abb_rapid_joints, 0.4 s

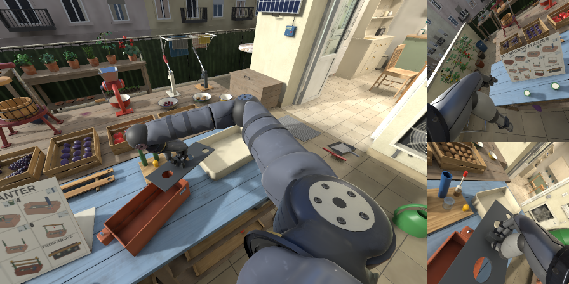R joints 87 41 -97 99 65 -113 133, 518 -280 199, -12 -2 -99, 18 -98 0, 5, tips 16 37 123, 24 58 125, 5 57 125, -10 43 56, -22 42 51. L joints 86 90 -40 116 91 -100 31, 390 430 486, 0 0 -100, -99 -10 0, 96, tips 15 12 123, 21 -106 124, 4 -106 125, -13 -107 122, -28 -104 102. Torso joints 760. Base. Head -46 40. Camera 110 -61 681, 53 -55 -65, -72 -69 0
T_ROB_R: MoveAbsJ [86.8,41.1,-97.2,99.2,65.3,-112.8,133.4], vmax, fine, tool0;
T_ROB_R: g_MoveTo 5.1;
T_ROB_R: Set_thumb [16.0,37.2,123.2];
T_ROB_R: Set_index [24.1,57.5,125.1];
T_ROB_R: Set_middle [5.5,57.0,124.9];
T_ROB_R: Set_ring [-10.5,42.6,55.9];
T_ROB_R: Set_little [-22.2,41.8,50.6];
T_ROB_L: MoveAbsJ [85.7,89.8,-39.7,116.4,90.6,-99.7,31.1], vmax, fine, tool0;
T_ROB_L: g_MoveTo 96.0;
T_ROB_L: Set_thumb [15.1,12.0,123.1];
T_ROB_L: Set_index [21.1,-105.7,124.2];
T_ROB_L: Set_middle [4.0,-106.2,125.3];
T_ROB_L: Set_ring [-12.5,-106.9,121.5];
T_ROB_L: Set_little [-28.1,-104.4,102.2];
Set_torso [760.1];
Set_base [0.0,0.0,0.0];
Set_head [-46.0,40.5];

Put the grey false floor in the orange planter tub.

T_ROB_R: MoveAbsJ [95.7,21.3,-110.4,87.6,83.9,-108.8,139.8], vmax, fine, tool0;
T_ROB_R: g_MoveTo 0.0;
T_ROB_R: Set_thumb [19.9,77.2,99.2];
T_ROB_R: Set_index [18.7,33.3,112.9];
T_ROB_R: Set_middle [4.8,34.1,110.0];
T_ROB_R: Set_ring [-10.7,42.8,55.8];
T_ROB_R: Set_little [-21.8,41.8,50.5];
T_ROB_L: MoveAbsJ [85.9,89.4,-39.4,116.1,90.6,-100.2,31.1], vmax, fine, tool0;
Set_torso [758.0];
